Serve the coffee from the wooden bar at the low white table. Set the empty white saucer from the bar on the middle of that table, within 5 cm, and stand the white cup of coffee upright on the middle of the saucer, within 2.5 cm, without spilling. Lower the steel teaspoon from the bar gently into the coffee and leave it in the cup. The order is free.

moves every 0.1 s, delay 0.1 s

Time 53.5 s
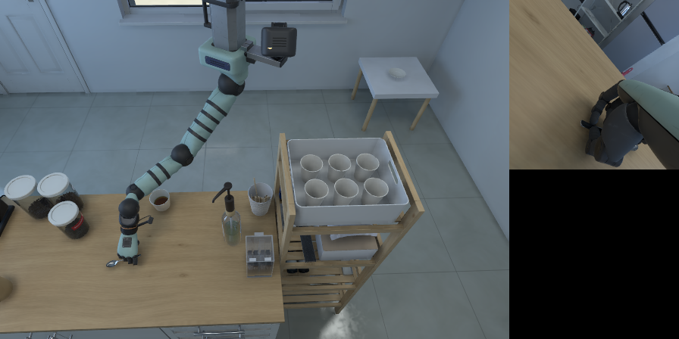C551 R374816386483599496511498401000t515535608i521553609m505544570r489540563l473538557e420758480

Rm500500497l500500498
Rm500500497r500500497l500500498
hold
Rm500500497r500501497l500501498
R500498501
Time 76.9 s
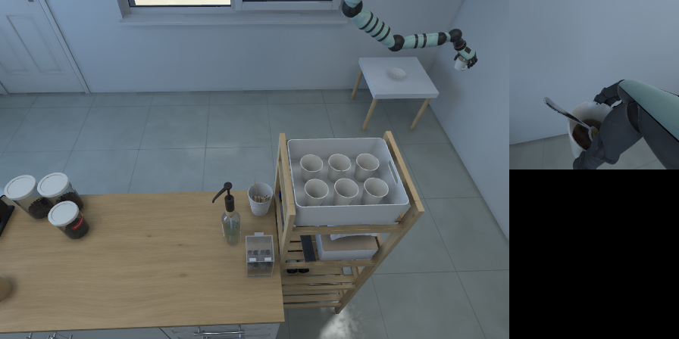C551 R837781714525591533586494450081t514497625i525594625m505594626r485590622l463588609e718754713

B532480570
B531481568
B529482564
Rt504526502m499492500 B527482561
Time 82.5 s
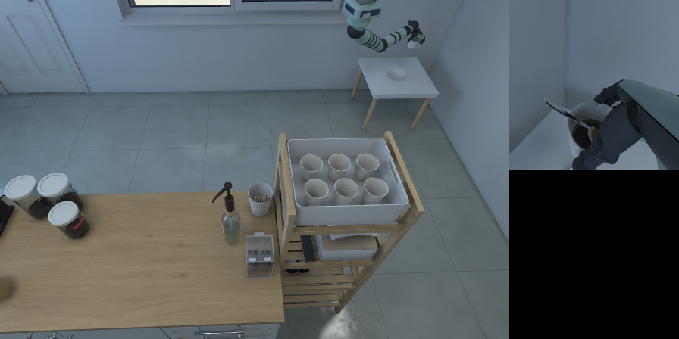C551 R828840868501591541599494510081t514497625i525593625m505594626r485590622l463588609e732813798

R500509500i499478500m498492500e501514500
R500505500i499478501m498492500e500507500
Ri499478501m498492500
Ri499478501m498492500
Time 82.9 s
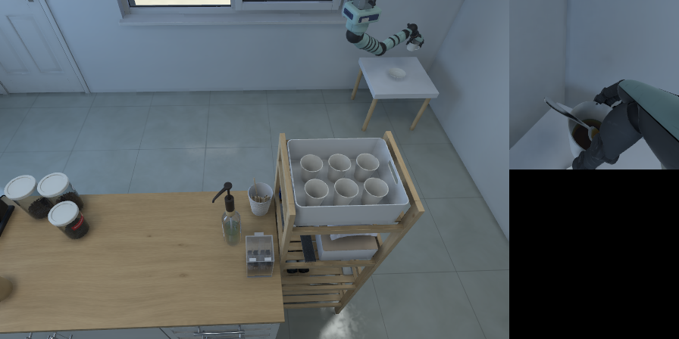C551 R828843868502591541599494510081t514497625i525593625m505594626r485590622l463588609e732817798

Ri499477500m498492500
Ri499477500m498492500
Ri499477500m498492500
R499503500i499478500m498492499
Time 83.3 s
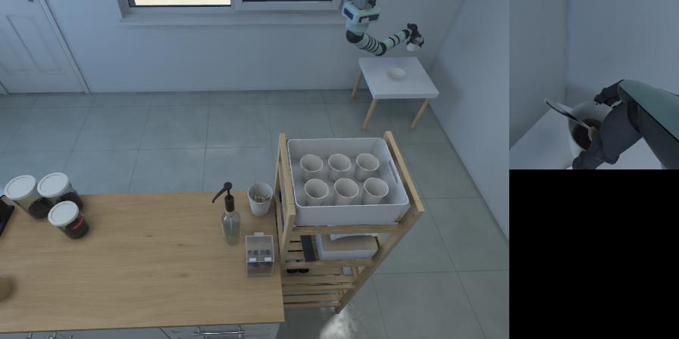C551 R828843868502591541599494510081t514497625i525593625m505594626r485590622l463588609e732817798

R497511499500502500500i499478500m498492499
R494521497500503500500i499478500m498492499
R490531496500504500500i499478501m498492500
R489538495500506500500i499478500m498492500
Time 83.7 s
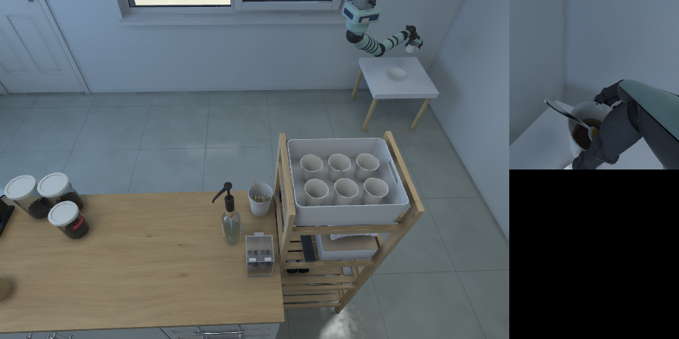C551 R826850868503591541600494507081t514497625i525593625m505594626r485590622l463588609e728822798

R487543495500506500500i499478500m498492500
R487546495500506500500i499477500m498492500
R487547493500507500500i499478501m498492500
R488544494500506500500i499478501m498492500
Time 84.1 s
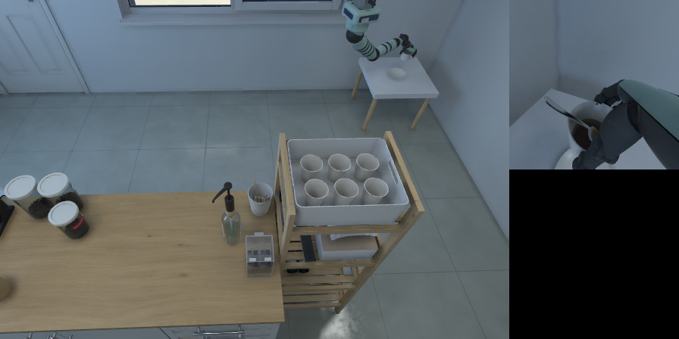C551 R821870865506591541600494497081t514497625i525593625m505594626r485590622l463588609e720831797

R490541496500505500500i499478501m498492500
R494537498i499477500m498492500
R498533499500501499500i499477500m498492500
R500526500i499477500m498492500
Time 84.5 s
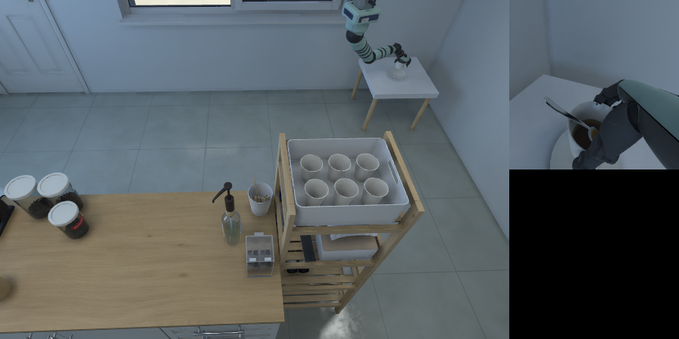C551 R817886863509591541599494491081t515498625i525594626m505594626r485590622l463588609e718833797

R500519500i499478500m497492499
R500512500i499478500m497492499
R500506500i499478500m497492499
Ri499478501m497492500
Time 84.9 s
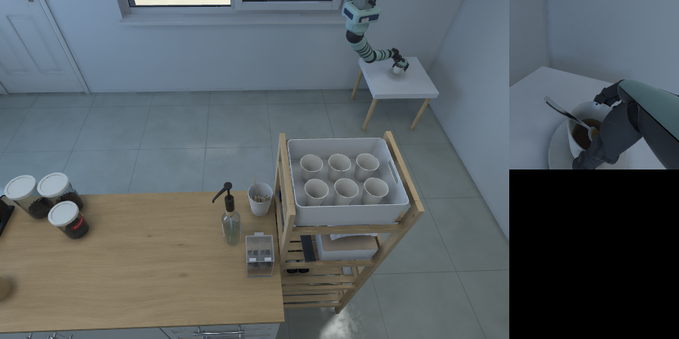C551 R817896863510591541599494491081t514497625i525593625m505594626r485590622l463588609e719832797

Ri499478501m497492500
Ri499478500m497492500
R501500500i499477500m497492500
R501502500i499477500m497492500
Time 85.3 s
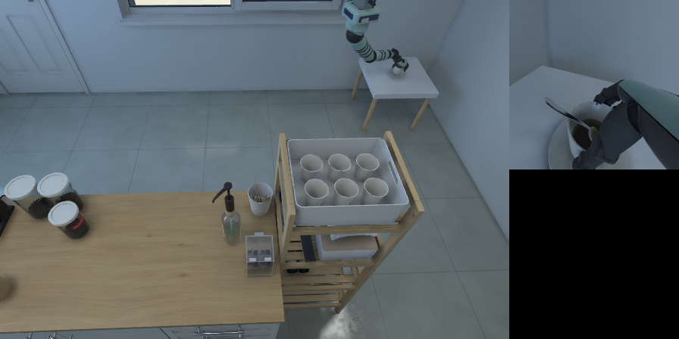C551 R817896863510591541599494491081t515498625i525594626m505594626r485590622l463588609e719832797

R500504500i499478500m497492499
R500505500i499478500m497492499
R500505500i499478500m497492499
R500504500t503526502i499478501m497492500
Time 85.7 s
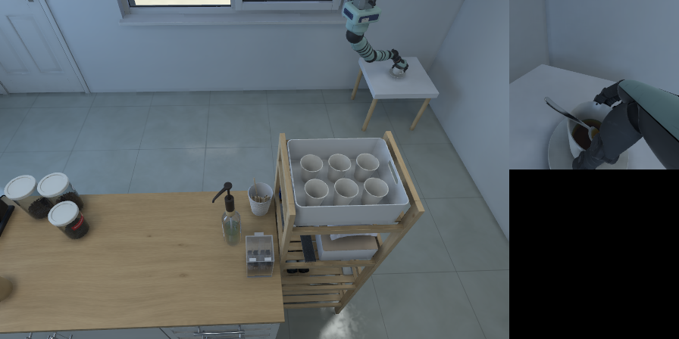C551 R817899863509591541599494491081t514497625i525593625m505594626r485590622l463588609e720831798

R500504500i499478501m497492500
R500505500i499478500m497492500
R500505500i499477500m497492500
R500504499i499477500m497492500
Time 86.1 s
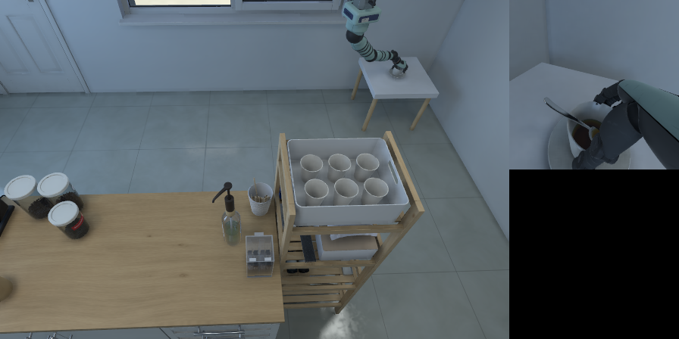C551 R817900863510591541599493491081t515497625i525593625m505594626r485590622l463588609e720830799

R500499499i499478501m497492500
Ri499478501m497492500
Ri499478500m497492499
Ri499477500m497492500
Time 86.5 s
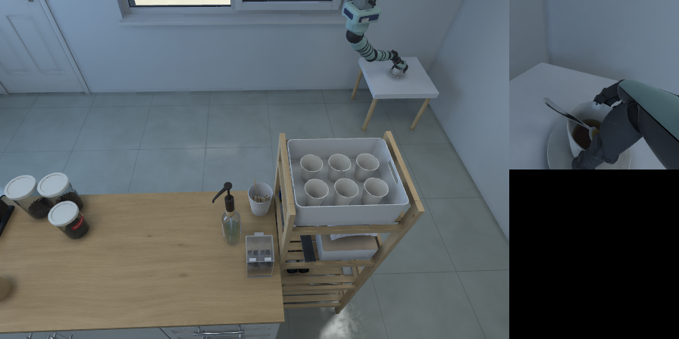C551 R817900863510591541599493491081t515497625i525594626m505594626r485590622l463588609e720830798

Ri499477500m497492500
Ri499478501m497492500
R500501500t501521502i499482501m498494500
Rt500508501i500493501m499498500
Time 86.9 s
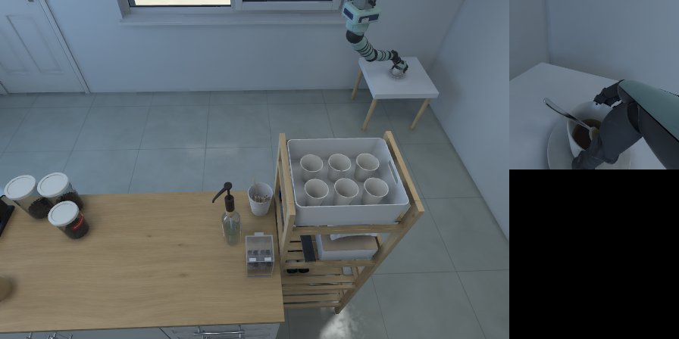C551 R817900863510591541599493491081t515497625i525594626m505594626r485590622l463588609e720830799

Rt500499500i500499500m500501500
Ri500501500r500501500l500501500
R499500499m500501500r500502500
Rt500501501m500501500l500502499
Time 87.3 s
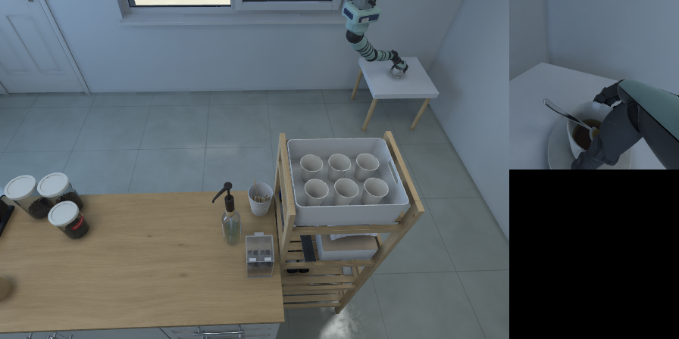C551 R817900863510591541599493491087t515494624i525596625m505596626r485590622l463589609e720830798

Rt500499500i500501500m500503500r500503500l499503499
Rt500496499i501506500m500509500r499508500l499504498
Rt500496499i501506500m500510499r499512500l498511495
Rt500496499i500505500m500507499r499509500l497513494
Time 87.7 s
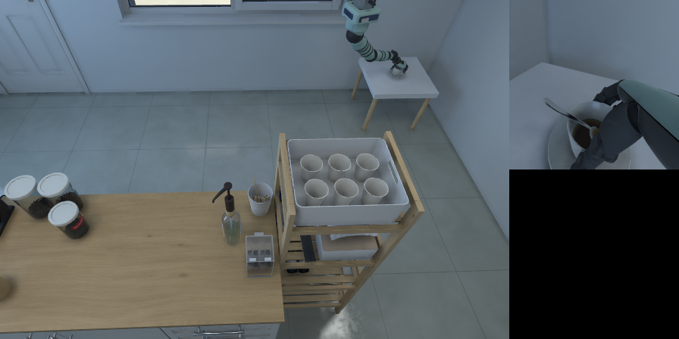C551 R817900863510591541599493491096t515490624i526602625m505602626r485597622l463590609e720830798

Ri500503499r499507499
Rl499506497
Rl500502499
Rr500501500
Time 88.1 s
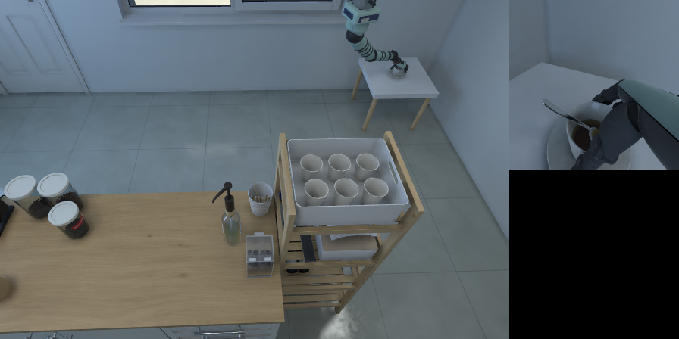C551 R817900863510591541599493491096t515487623i526604625m505606625r484605622l460602603e720830798

Rt500501500i500503499
Rt500501500
R500500500i500503499
R500494498
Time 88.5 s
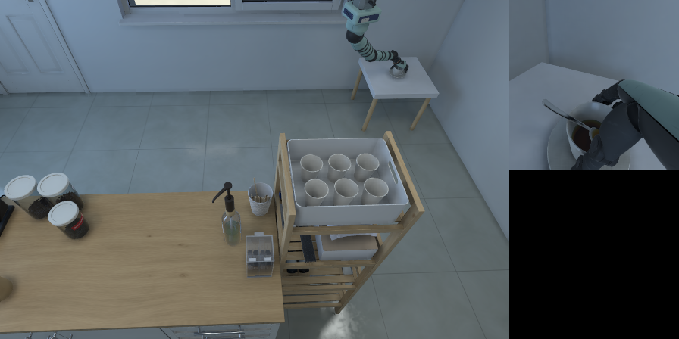C551 R817900863509591541599494491096t515488623i526605624m505606625r484606622l460602603e720830798

R499486495i500501500
R498481492i500499500
R498477491
R498470489
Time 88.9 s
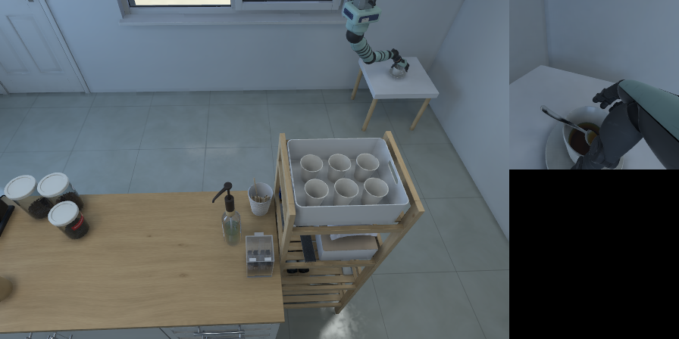C551 R816894861510591541599494491096t515488623i526605624m505606625r484606622l460602603e716836794

R497465486
R496461482
R496459481
R496460483
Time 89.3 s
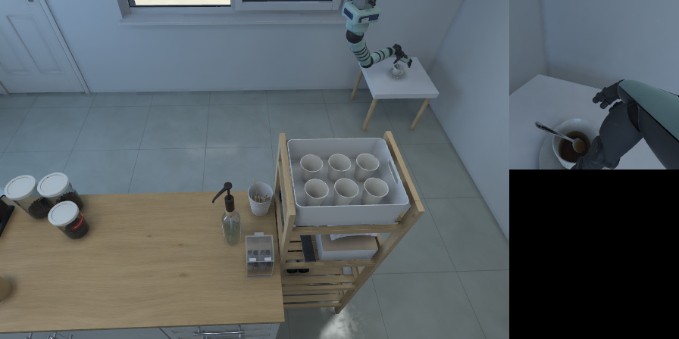C551 R815878854510591541599493491096t515488623i526605624m505606625r484606622l460602603e712841789

R496463485499500501500
R497471488
R499480492
R500490495500500500500
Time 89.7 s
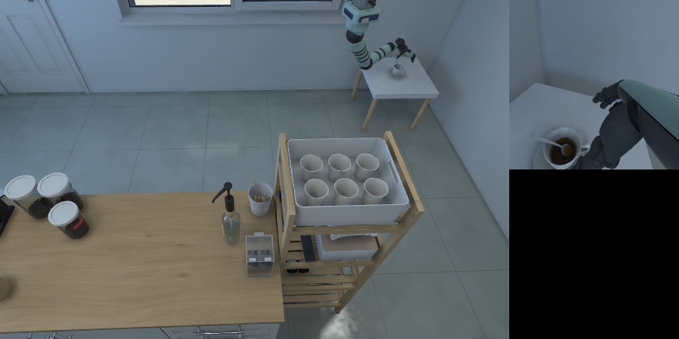C551 R813864848509591540599494491096t515488623i526605624m505606625r484606622l460602603e712841789

hold
hold
hold
hold
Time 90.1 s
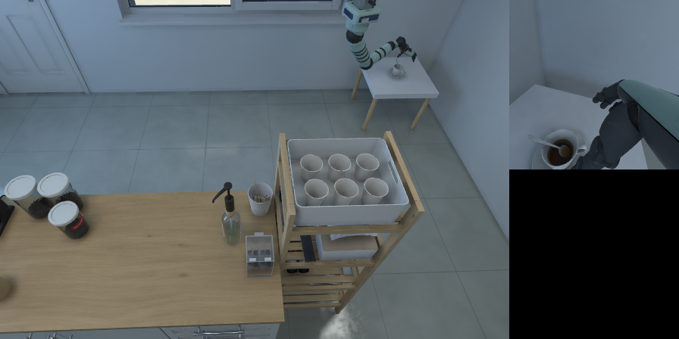C551 R813862847509591540599494491096t515488623i526605624m505606625r484606622l460602603e712841788

hold
hold
hold
hold
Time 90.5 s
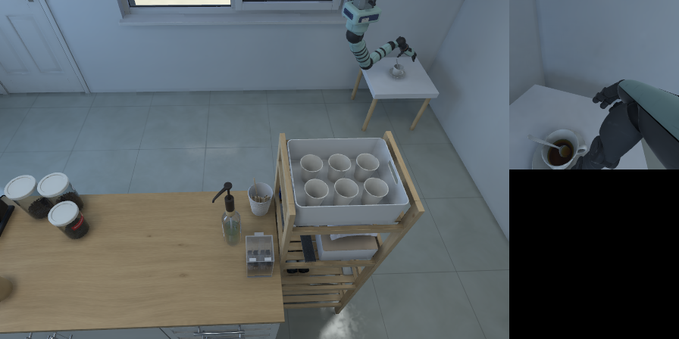C551 R813862847509591540599494491096t515488623i526605624m505606625r484606622l460602603e712841789

hold
hold
hold
hold
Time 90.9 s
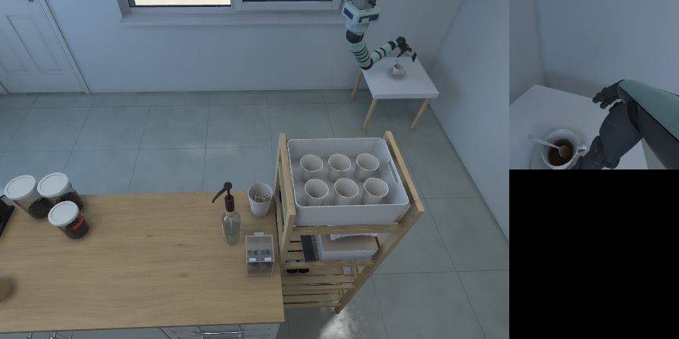C551 R813862847509591540599494491096t515488623i526605624m505606625r484606622l460602603e712841789

hold
hold
hold
hold
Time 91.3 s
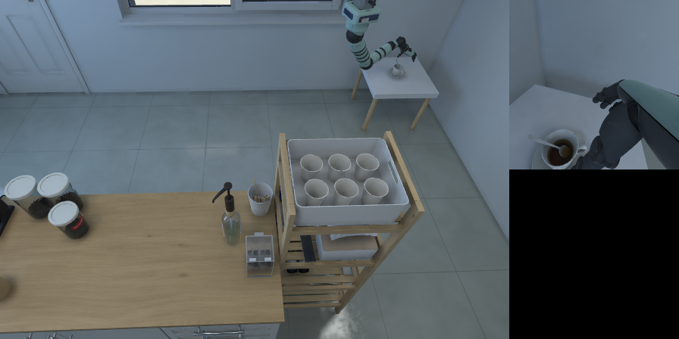C551 R813862847509591540599494491096t515488623i526605624m505606625r484606622l460602603e712841789

hold
hold
hold
hold
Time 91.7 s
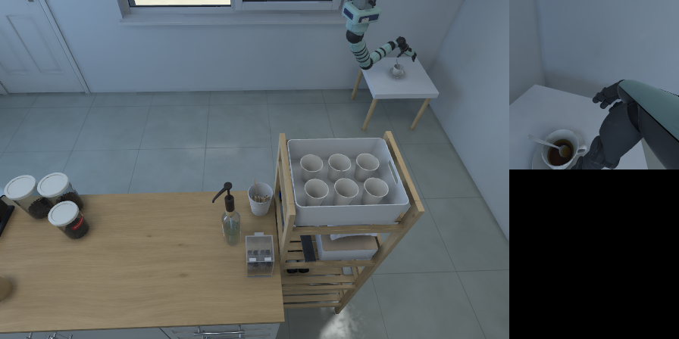C551 R813862847509591540599494491096t515488623i526605624m505606625r484606622l460602603e712841789

hold
hold
hold
hold
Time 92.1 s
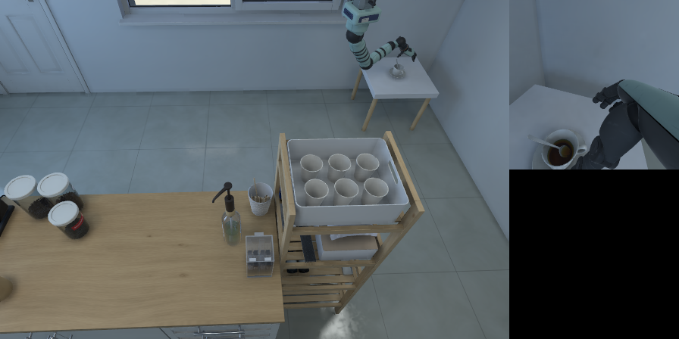C551 R813862847509591540599494491096t515488623i526605624m505606625r484606622l460602603e712841789

hold
hold
hold
hold
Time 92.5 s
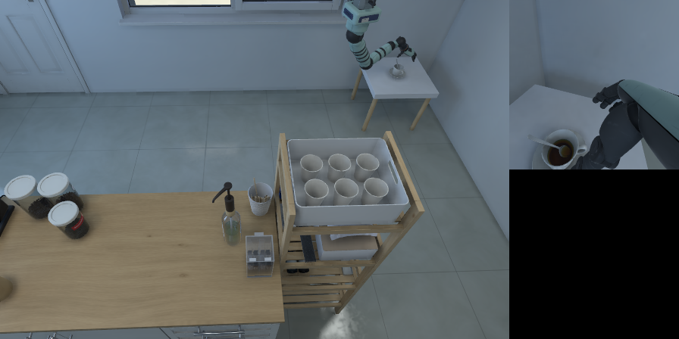C551 R813862847509591540599494491096t515488623i526605624m505606625r484606622l460602603e712841789

hold
hold
hold
hold
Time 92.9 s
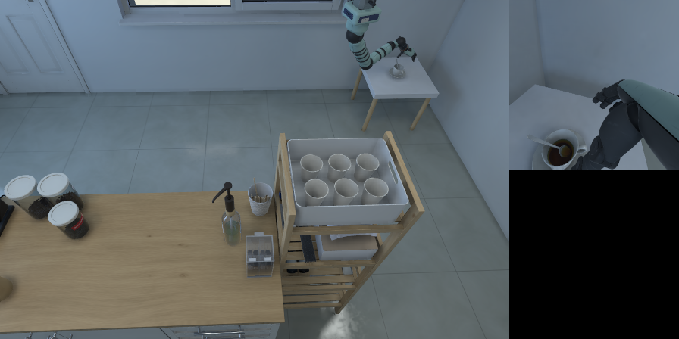C551 R813862847509591540599494491096t515488623i526605624m505606625r484606622l460602603e712841789

hold
hold
hold
hold
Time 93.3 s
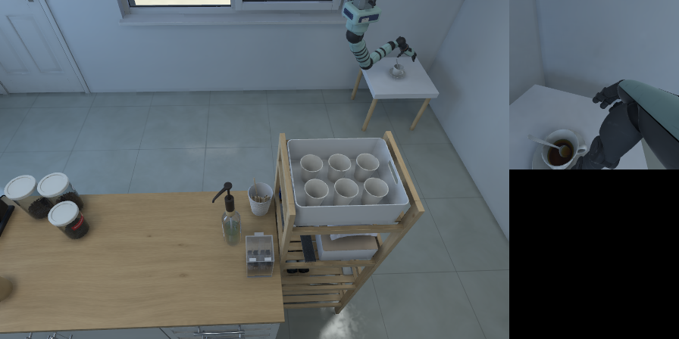C551 R813862847509591540599494491096t515488623i526605624m505606625r484606622l460602603e712841789

done
